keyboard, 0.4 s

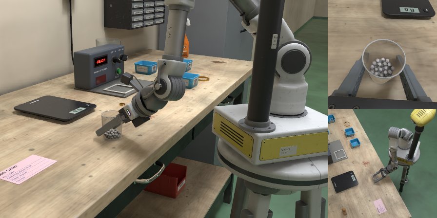R -140 403 1006, -67 62 40, 51 0 86, 56. Camera 427, 1 32 95, 100 -4 0

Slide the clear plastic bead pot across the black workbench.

> d36 w52 e6 x3
